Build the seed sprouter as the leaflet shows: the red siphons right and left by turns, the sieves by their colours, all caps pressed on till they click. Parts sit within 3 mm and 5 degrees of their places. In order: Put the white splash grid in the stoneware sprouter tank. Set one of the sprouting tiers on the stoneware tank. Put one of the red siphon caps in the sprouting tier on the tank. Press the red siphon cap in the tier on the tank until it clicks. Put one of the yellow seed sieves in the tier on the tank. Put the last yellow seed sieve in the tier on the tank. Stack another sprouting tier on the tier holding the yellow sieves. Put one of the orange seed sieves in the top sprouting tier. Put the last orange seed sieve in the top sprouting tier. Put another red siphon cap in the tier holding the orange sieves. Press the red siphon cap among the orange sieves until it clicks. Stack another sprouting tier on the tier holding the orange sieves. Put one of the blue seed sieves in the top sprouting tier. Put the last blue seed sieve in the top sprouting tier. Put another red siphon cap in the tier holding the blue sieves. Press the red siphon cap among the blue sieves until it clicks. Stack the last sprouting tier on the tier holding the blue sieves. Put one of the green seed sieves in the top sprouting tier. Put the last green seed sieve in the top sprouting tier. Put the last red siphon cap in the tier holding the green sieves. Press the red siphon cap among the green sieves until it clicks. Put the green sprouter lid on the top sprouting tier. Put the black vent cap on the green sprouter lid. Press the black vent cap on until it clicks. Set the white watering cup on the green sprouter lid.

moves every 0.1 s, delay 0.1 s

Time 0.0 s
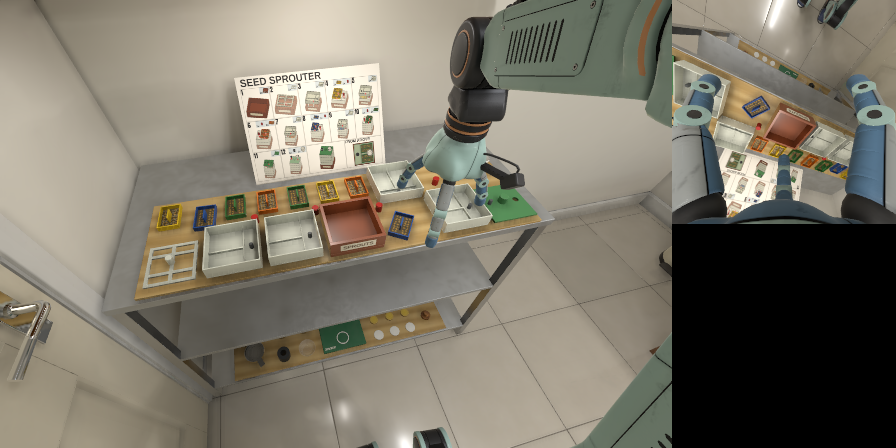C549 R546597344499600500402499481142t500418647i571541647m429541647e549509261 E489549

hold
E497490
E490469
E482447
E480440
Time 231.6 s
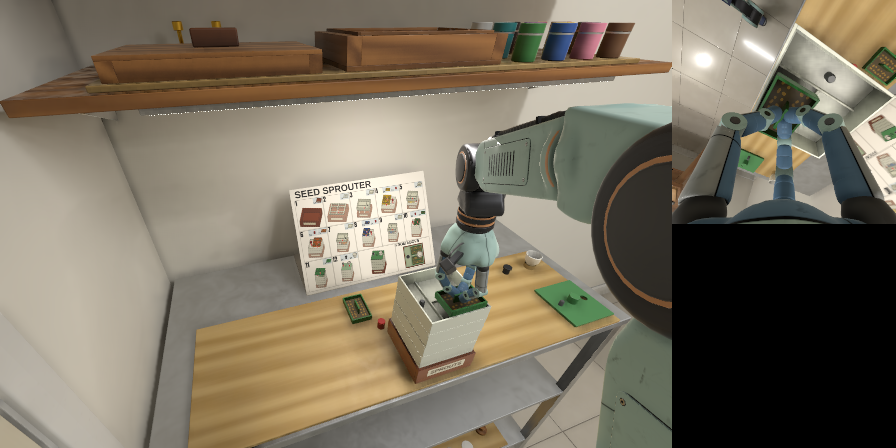C534 R561611353504600492470509595001t500489646i507504644m494504645e550519277 E484534

R500509500t500511494i494493495
R499505500t500509496i496494497m505494497
R499502501t500503499i498498499m501498499
Rt500499500i501500500m499500500
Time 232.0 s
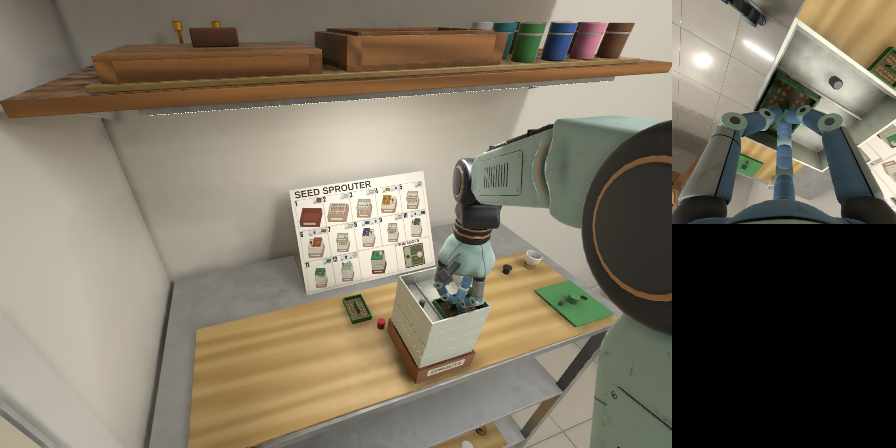C534 R560616353504600492470509595002t500489646i507504644m494504645e550520278 E484534

Rt500497500i503502500m497502500
Rt500497500i503502500m497502500
hold
Rm497501500
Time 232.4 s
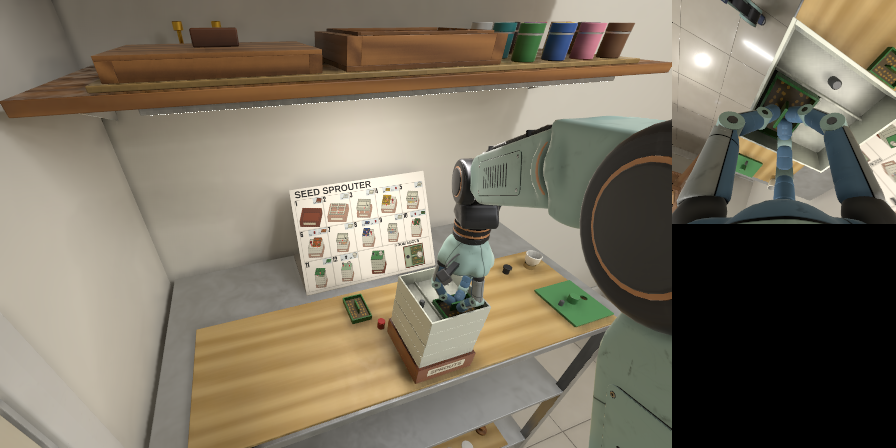C534 R560616353504600492470508595007t500486647i509506645m492506645e550520278 E484534

Rt500499500i503501501m496501501
Rt500499500i503501501m496502501
Rt500499500i503502501
Rt500499500m498501501
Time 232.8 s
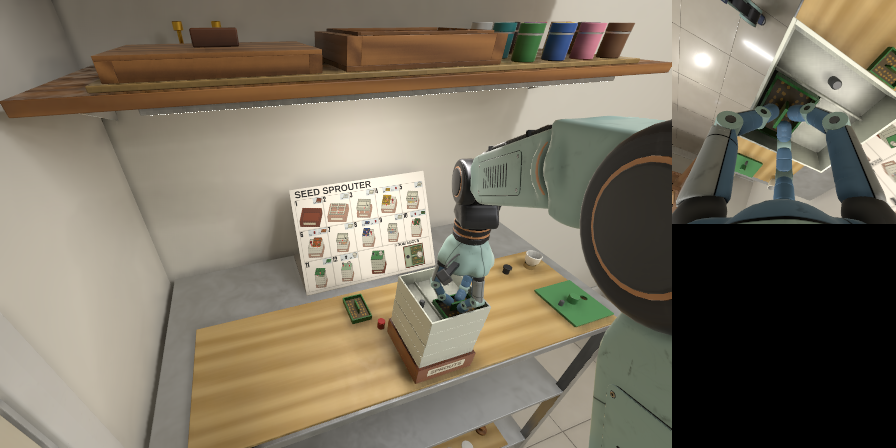C534 R560616353504600492470508595013t500484647i512507645m488507646e550520278 E484534

R500500501i502501501
Rm499500501
hold
hold
R500494500
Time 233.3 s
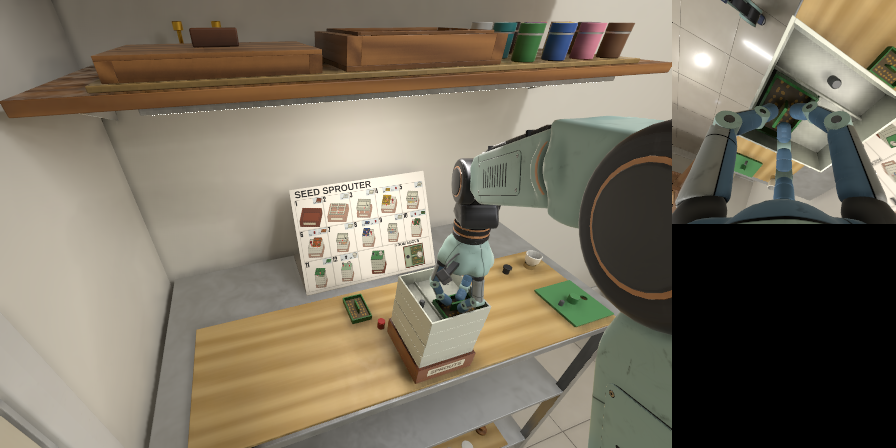C534 R560616354504600492470508595017t500484647i514508646m486508647e550520279 E484534

R500487500
R499479500500501500500
R496474502500504500500t500497500i502501500m498501500
R487475510501513500500
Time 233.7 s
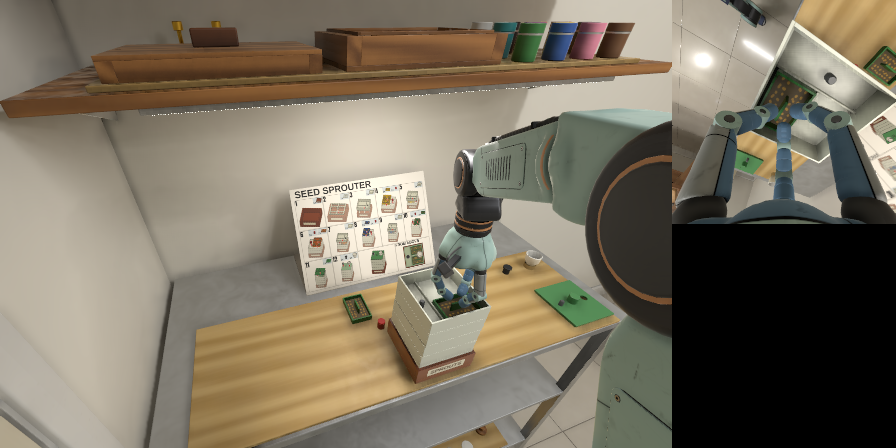C534 R560611354504600492471508595017t500483647i514508646m486508647e550519277 E484534

R477481518501523500500t500498500i502501500
R470489522502530500500
R468495523502532500500
R468499523502532500500
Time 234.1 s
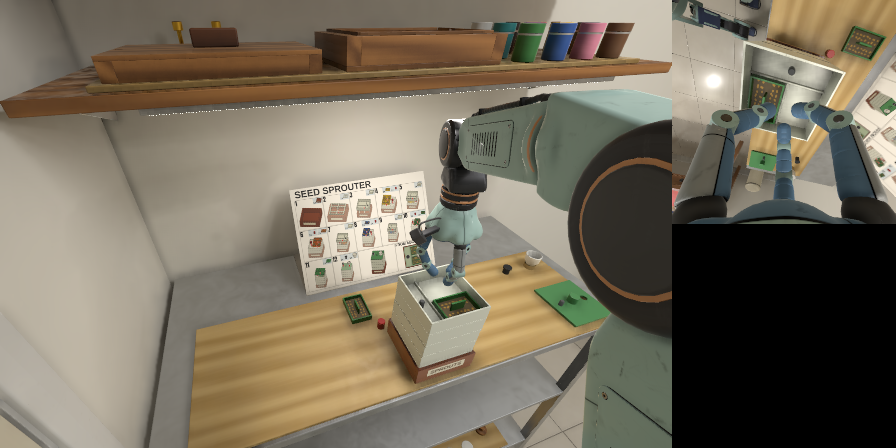C534 R551602360502600493501507600021t500481647i516509646m484509647e548521280 E484534

R469500523502532501500
R468502524502533501500
R468505524501532501500
R468513524501533501500
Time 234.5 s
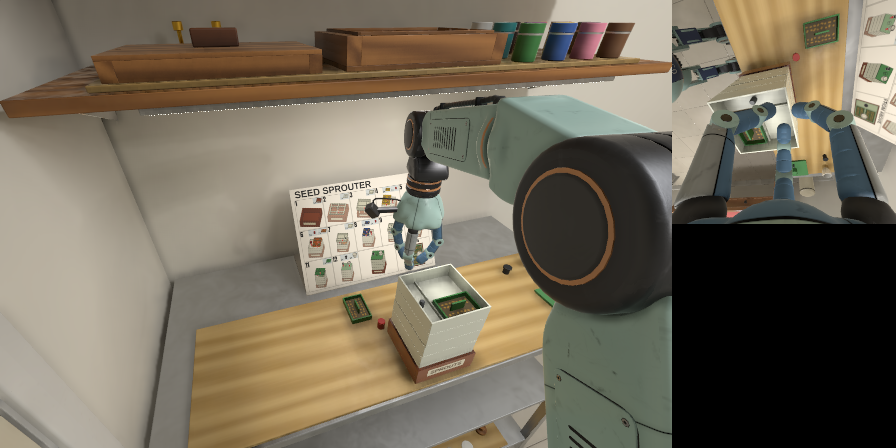C534 R538602371499600495547505588022t500481647i517509647m484509647e545525288 E484534

R469521523501532501500
R472532520501528501500
R476542517501524501500
R482547514501519501500
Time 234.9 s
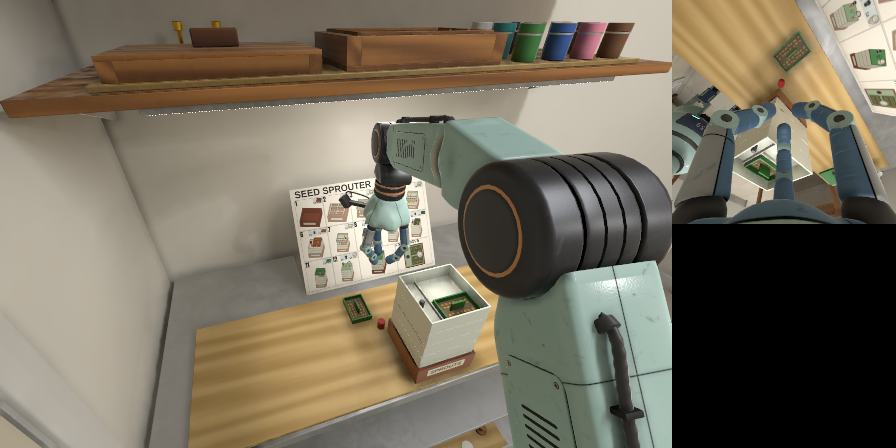C534 R524611380497600496582505557022t500481647i517509647m484509647e540533298 E484534

R485549511501515501500
R488547508501512501500
R491540506500510501500
R494528504500507501500
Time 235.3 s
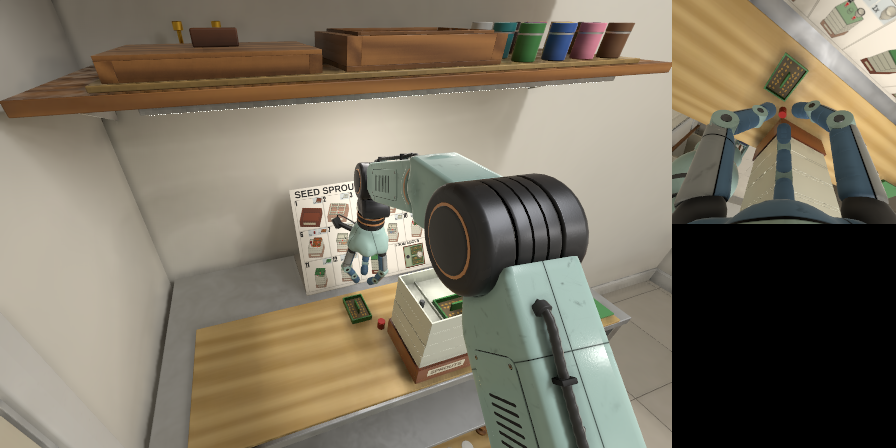C534 R517632386495600498593505536022t500481647i517509647m484509647e537541306 E484534

R496517503501504501500
R498508501
hold
hold
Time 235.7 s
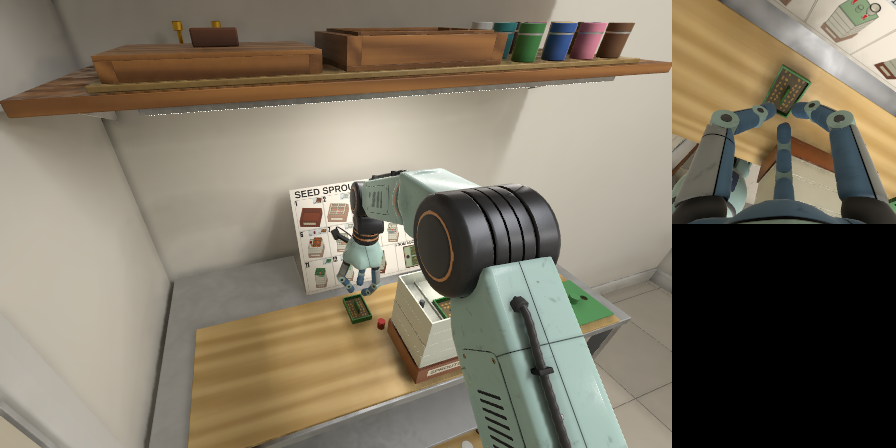C534 R515641387494600498596506528022t500481647i517509647m484509647e536545309 E484534

hold
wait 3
R501505501
R501512501500499499500
R501521500499498499500
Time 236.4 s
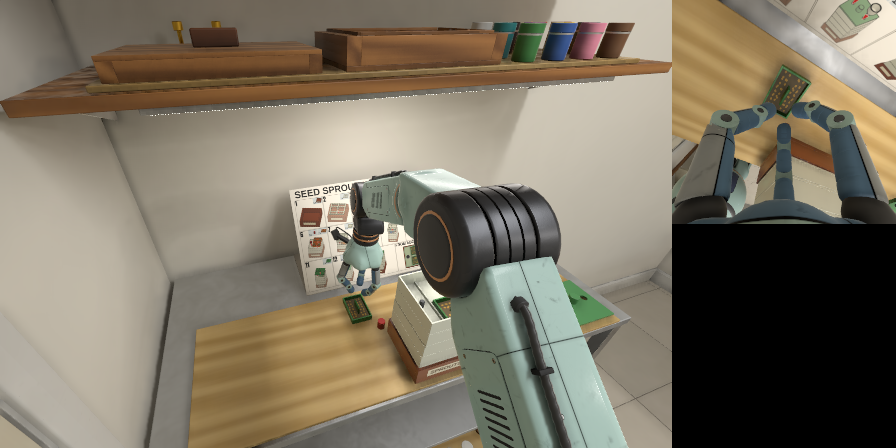C534 R515641387494600499596506529022t500481647i517509647m484509647e536545310 E484534

R501527500
R501525501
R501520500
R500515500
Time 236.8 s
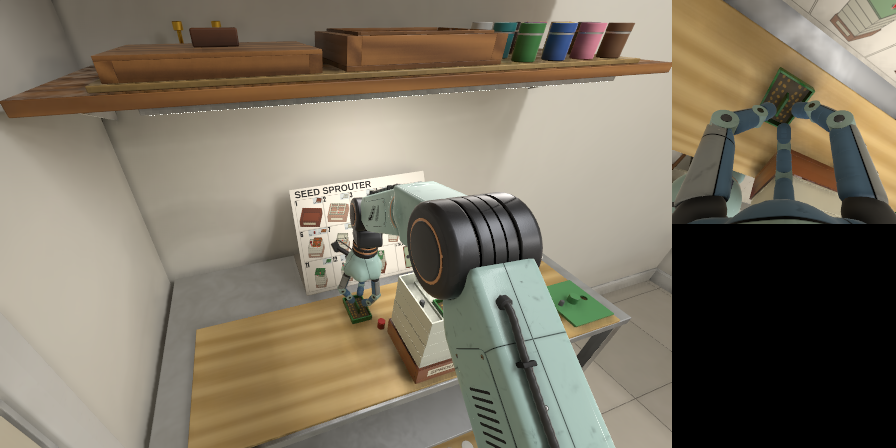C534 R516651387495600497595506530022t500481647i517509647m484509647e535549313 E484534

R500511500
hold
R500501499
Rt500505500i496498500m505497500
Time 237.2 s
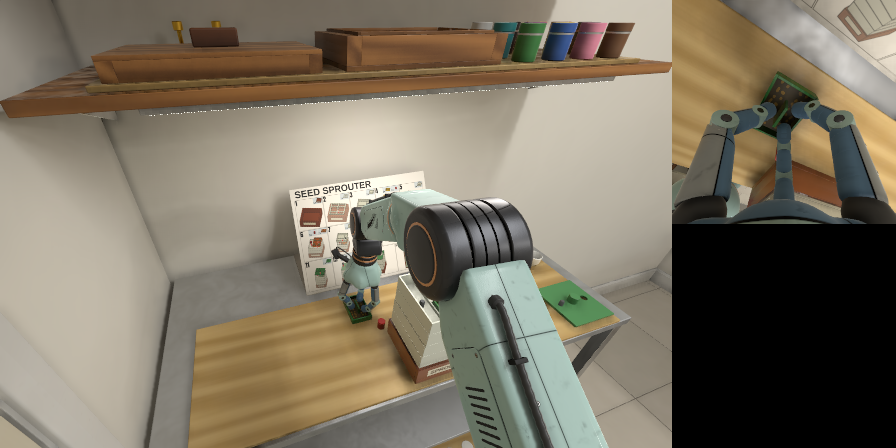C534 R516656387495600498595506530022t500481647i517509647m484509647e535551314 E484534

hold
Rt500505500i496498500m505497500
Rt500505500i495497500m504498500
Rt500502500i498499500m501499499
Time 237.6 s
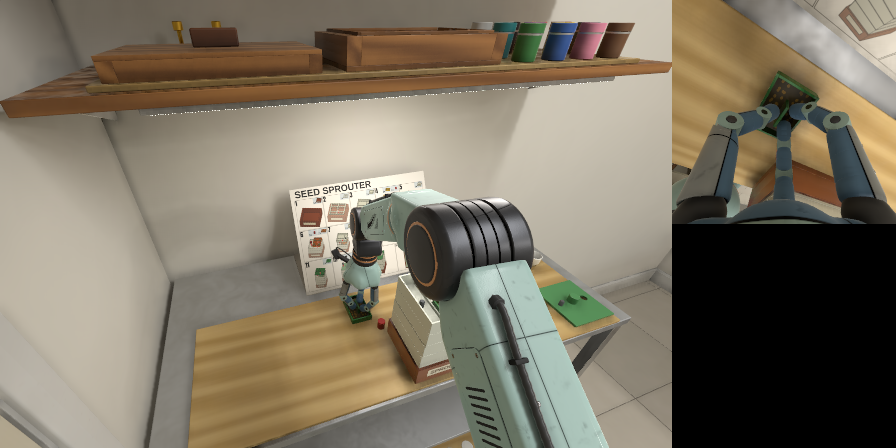C534 R516656387495600498595506530013t500486647i513508647m488507647e535551314 E484534

Rt500504498i495497498m506497497
Rt500508496i491495495m511494494
Rt500511495i487492492m514491492
Ri490493493m510492493
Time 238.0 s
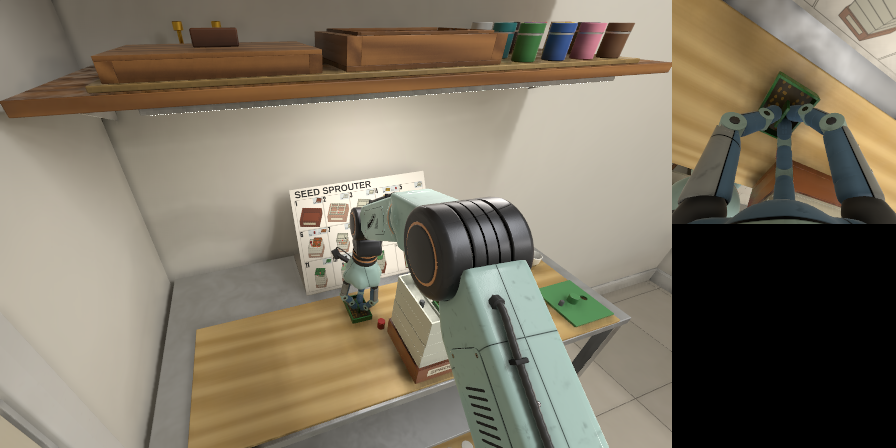C534 R516656387495600498595506530004t500489646i509506646m493505645e535551314 E484534

Rt500510495i491493494m509492494
R500499500
R500494500i492494495
R500486501i492493495
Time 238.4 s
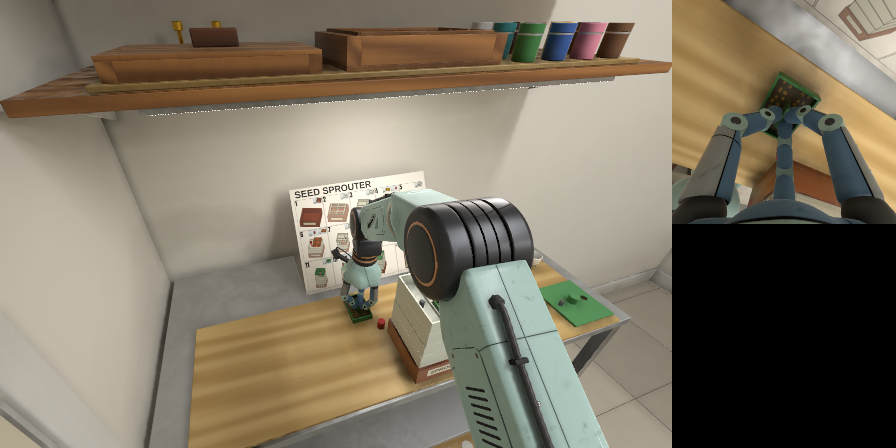C534 R516656387495600498595506530001t500489646i507505645m494505645e535551314 E484534

R500475500
R500467500
R500470500i491494494m510493493
R500480500
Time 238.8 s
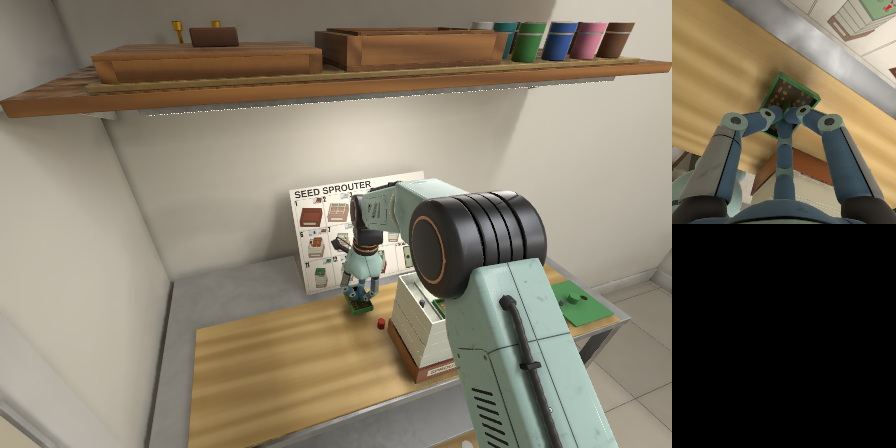C534 R516646387495600498595506530001t500489646i507505645m494505645e536547311 E484534

R500490500
hold
hold
hold
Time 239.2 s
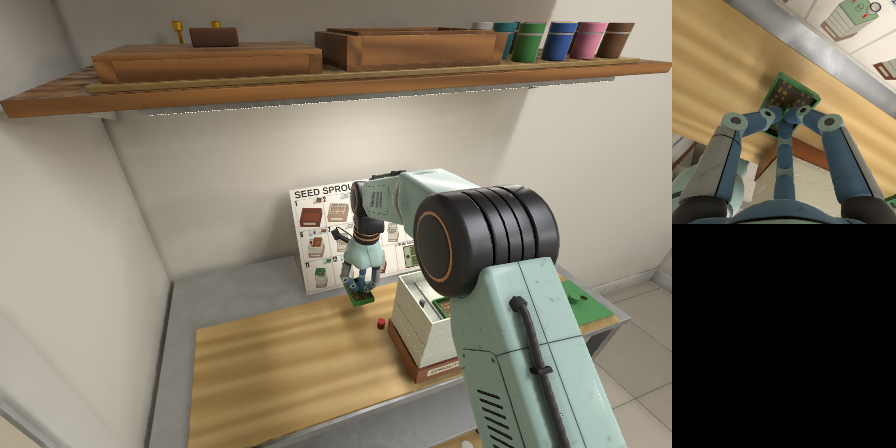C534 R516641387495600498595506530001t500489646i507505645m495505645e536545310 E484534

R500494500
R501486500500501500500
R503474498500503500500
R505463497501506500500
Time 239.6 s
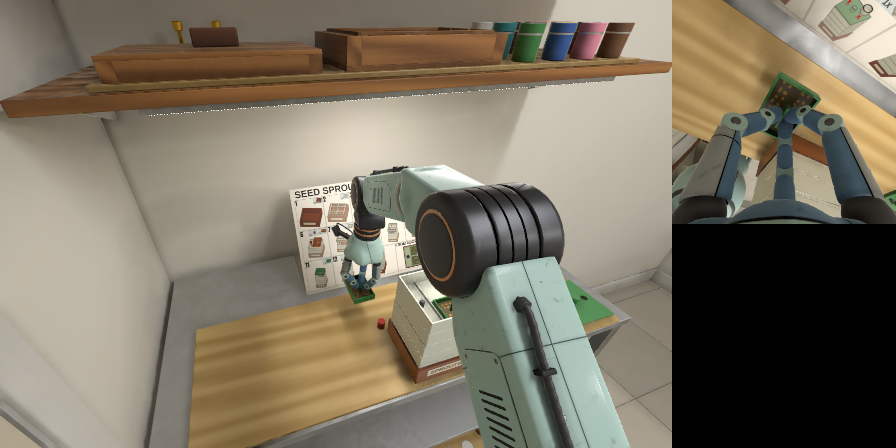C534 R516638387495600498595506530001t500489646i507505645m495505645e536544309 E484534

R509455495501510501500
R512451494500513501500
R516451492500517500500
R520456490500522500500
